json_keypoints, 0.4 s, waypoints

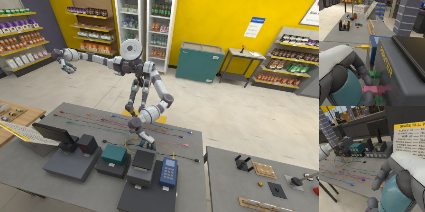R 443 -520 345, -20 74 -65, 96 26 0, 8, tips 24 38 133, 26 78 136, 9 55 93. L 1012 433 121, 62 14 -77, 16 -99 -5, 2, tips 19 -42 133, 27 -72 137, 9 -56 79. Base. Camera 1443 535 1013, -74 -10 -67, -20 98 9
{"right": {"points": [467.8, -608.3, 422.2, 430.0, -523.7, 344.7, 456.6, -516.4, 344.6], "thumb": [24.3, 38.3, 133.0], "index": [26.2, 78.0, 135.5], "middle": [8.7, 54.6, 92.7]}, "left": {"points": [937.2, 416.4, 213.6, 1013.3, 422.2, 120.3, 1009.8, 443.9, 121.4], "thumb": [19.3, -41.7, 132.7], "index": [26.7, -72.5, 136.6], "middle": [8.7, -55.8, 78.7]}, "base": [0.0, 0.0, 0.000]}

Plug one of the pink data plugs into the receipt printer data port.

{"right": {"points": [469.7, -608.1, 421.6, 431.6, -523.5, 344.2, 458.5, -516.1, 344.1], "thumb": [24.4, 38.4, 133.0], "index": [26.1, 77.9, 135.5], "middle": [8.7, 54.7, 92.8]}, "left": {"points": [934.8, 417.3, 211.2, 1010.6, 423.6, 117.8, 1007.5, 443.4, 118.8], "thumb": [27.1, -66.6, 119.0], "index": [32.4, -48.0, 120.5], "middle": [8.8, -55.8, 78.6]}, "base": [0.1, 0.0, 0.000]}
